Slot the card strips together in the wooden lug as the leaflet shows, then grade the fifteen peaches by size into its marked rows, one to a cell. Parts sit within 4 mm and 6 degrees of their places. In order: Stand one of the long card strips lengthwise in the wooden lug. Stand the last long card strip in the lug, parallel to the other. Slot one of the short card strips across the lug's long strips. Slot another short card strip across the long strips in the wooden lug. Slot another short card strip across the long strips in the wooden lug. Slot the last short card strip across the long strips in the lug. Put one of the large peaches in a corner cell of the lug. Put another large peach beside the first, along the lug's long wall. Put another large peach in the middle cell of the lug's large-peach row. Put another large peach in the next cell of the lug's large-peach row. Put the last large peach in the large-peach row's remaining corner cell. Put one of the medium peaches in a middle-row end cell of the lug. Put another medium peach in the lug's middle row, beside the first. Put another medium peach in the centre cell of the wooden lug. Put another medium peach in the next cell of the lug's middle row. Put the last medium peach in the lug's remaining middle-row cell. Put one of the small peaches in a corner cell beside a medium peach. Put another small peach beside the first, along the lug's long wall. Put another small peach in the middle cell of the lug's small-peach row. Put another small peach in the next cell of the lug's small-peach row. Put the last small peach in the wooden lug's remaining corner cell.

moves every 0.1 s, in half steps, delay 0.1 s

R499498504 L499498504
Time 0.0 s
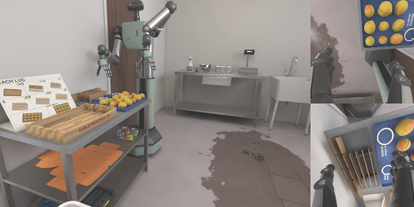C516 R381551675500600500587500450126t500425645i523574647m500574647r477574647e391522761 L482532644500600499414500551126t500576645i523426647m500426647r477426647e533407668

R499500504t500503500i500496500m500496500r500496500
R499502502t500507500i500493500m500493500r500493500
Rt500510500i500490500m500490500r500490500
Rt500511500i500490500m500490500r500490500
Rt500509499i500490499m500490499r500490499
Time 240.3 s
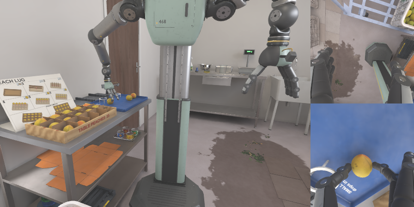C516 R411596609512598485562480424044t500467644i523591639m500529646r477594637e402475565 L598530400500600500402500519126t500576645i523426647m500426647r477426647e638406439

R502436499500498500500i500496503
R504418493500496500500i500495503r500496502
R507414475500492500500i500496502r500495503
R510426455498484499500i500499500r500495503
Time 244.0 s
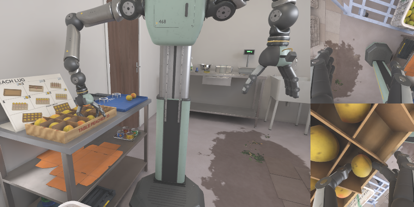C516 R408593497518598508591480535044t500467644i523578645m500529646r477578645e384460533 L598530400500600500402500519126t500576645i523426647m500426647r477426647e638406439

Rt500499500m500501500
hold
Rt500499500m500502500
hold
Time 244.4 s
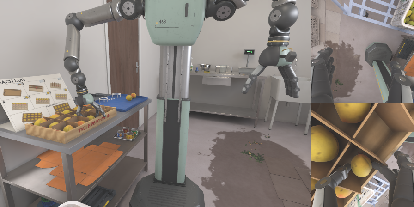C516 R408593497518598508591481535046t500466645i523578645m500529646r477578645e384460533 L598530400500600500402500519126t500576645i523426647m500426647r477426647e638406439

Rt500499499m500503500
hold
R500490500m500504500
R496474499m500505500
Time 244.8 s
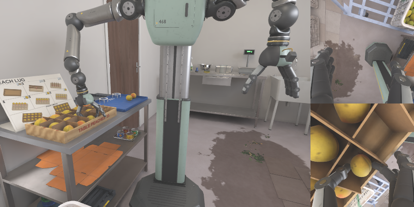C516 R408592497518598508591481535048t500465644i523578645m500530646r477578645e384459533 L598530400500600500402500519126t500576645i523426647m500426647r477426647e638406439

R496452501t500498500m500505500
R499432504t500495500i500509495m500507500r500509495
R507432522501498498500t500496501i500514492r500514492
R514452549501494498500i500514492r500514492
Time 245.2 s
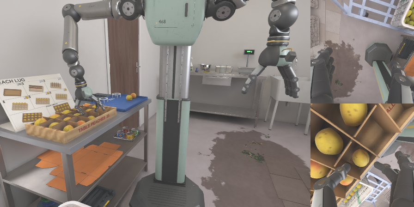C516 R407580499518598508591480536057t500462644i523585641m500537646r477585641e381444529 L598530400500600500402500519126t500576645i523426647m500426647r477426647e638406439

R522474574501490496500i500512492r500512492
R524490591501488496500i500510493r500510493
R525498602503488497500i500508494r500508494
R526498604503488497500i500506496r500506495
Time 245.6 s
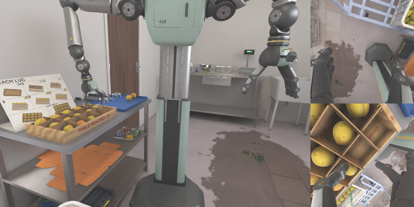C516 R413577517520597511587478543060t500460645i523598632m500538646r477598633e382434527 L598530400500600500402500519126t500576645i523426647m500426647r477426647e638406439

R528498605501486498500i500504497r500504497
R526498604501486498500
R526498604503486497500i500501499
R528498605503488497500
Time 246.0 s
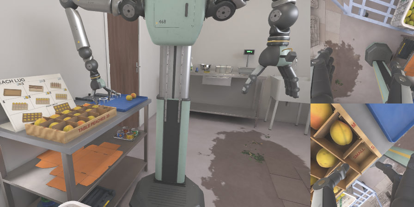C516 R418577540520597515582475552060t500460645i523602629m500538646r477603629e382434527 L598530400500600500402500519126t500576645i523426647m500426647r477426647e638406439

R529500603501488498500
R526500606502486499500
R526498604502486499500
R528498605503488497500
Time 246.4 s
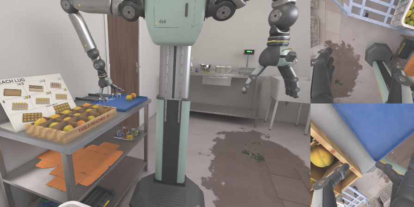C516 R424577563520596518576473559060t500460645i523603629m500538646r477602629e382439530 L598530400500600500402500519126t500576645i523426647m500426647r477426647e638406439

R528500605503488497500
R528500605501486498500
R526498606501486498500
R526498606502486499500
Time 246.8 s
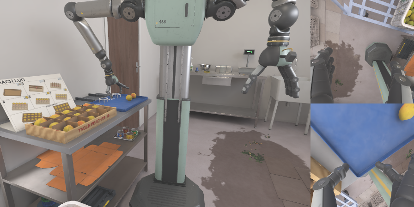C516 R430577586521595521569470566060t500460645i523603629m500538646r477602629e383447538 L598530400500600500402500519126t500576645i523426647m500426647r477426647e638406439

R528498605502486499500
R529500603503488497500
R529500603503488497500
R526498604502486499500
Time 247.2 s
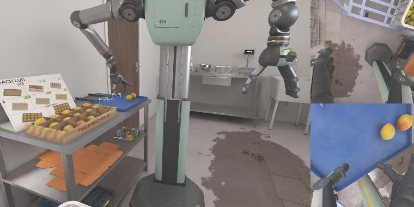C516 R436577609521595525561467572060t500460645i523603629m500538646r477602629e387456548 L598530400500600500402500519126t500576645i523426647m500426647r477426647e638406439

R526498604502486499500
R528500605502488499500
R525504593502488499500
R521514578501490498500e535540540
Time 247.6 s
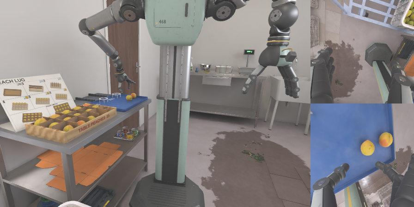C516 R442578631519594529553465577060t500460645i523603629m500538646r477602629e394464560 L598530400500600500402500519126t500576645i523426647m500426647r477426647e638406439

R514526555501494498500
R508536525502496501500
R502526509
R499512502
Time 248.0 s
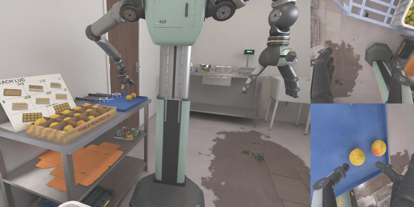C516 R444584639519594530551465579060t500460645i523603629m500538646r477602629e400471565 L598530400500600499402500519126t500576645i523426647m500426647r477426647e638406439

hold
hold
hold
R502512499
R503526497
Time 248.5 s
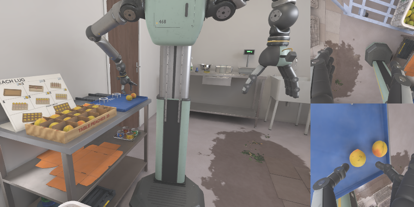C516 R444584638519593530551464579060t500460645i523603629m500538646r477602629e400471565 L598530400500600500402500519126t500576645i523426647m500426647r477426647e638406439

R503540497498500499500
R503546503t500502500m500498501
R504540507t500505500m500495501
R506530508t500508500m500491500
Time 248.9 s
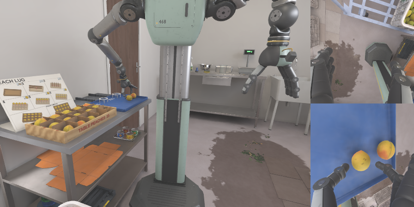C516 R445593638519594529550465579059t500461645i523603629m500538647r477602629e404477567 L598530400500600500402500519126t500576645i523426647m500426647r477426647e638406439

R505516505t500511500m500489500
Rm500492500
Rt500503499i500499501m500494499
Rt500507498i500495504m500486496r500497503
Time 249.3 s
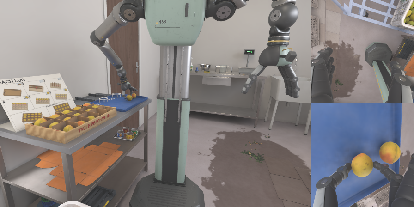C516 R445596639519594529551465579047t500467645i523603629m500532647r477602629e405478568 L598530400500600499402500519126t500576645i523426647m500426647r477426647e638406439

Rt500511496i500494505m500479493r500493506
R501500502t500512497i500494505m500481494r500492506
Rt500514497i500494505m500480495r500493506
Ri500494505r500494505
